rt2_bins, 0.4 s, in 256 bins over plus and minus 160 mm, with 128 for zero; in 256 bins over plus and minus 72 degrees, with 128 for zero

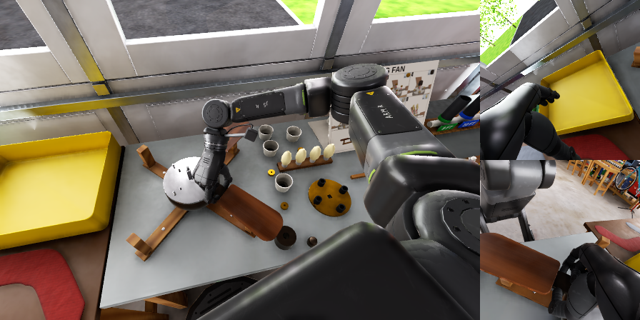R 336 -124 120, -24 -14 -96, -48 88 0, 14, tips 16 25 108, 17 64 109, 6 45 63, -11 43 56, -22 42 51. L 447 351 325, 0 0 -100, -100 0 0, 96, tips 15 12 123, 21 -106 124, 4 -106 125, -13 -107 122, -28 -104 102. Base. Head -28 52. Camera 60 -34 649, 54 -29 -79, -47 -88 0

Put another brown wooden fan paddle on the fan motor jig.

0 127 128 123 128 131 130 255 128 128 128 128 128 128 128 128 128 128 128 128 128 128 128 128 128 128 128 128 128 0 128 128 128 128 128 128 128 128 128 128 128 128 128 128 128 128 128 128 128 128
